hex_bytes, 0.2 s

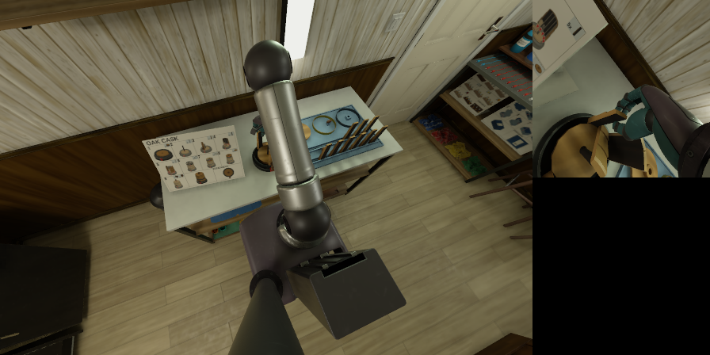R -29 749 624, 6 100 5, -61 0 79, 14, tips 15 32 125, 24 61 125, 6 61 126, -10 42 57, -21 41 52. Base. Camera 919, 0 90 43, 100 0 0

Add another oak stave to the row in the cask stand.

800800800800800800BDD8007EE7FF7FF81080580081B7FE8007F881A8047F1829800800800
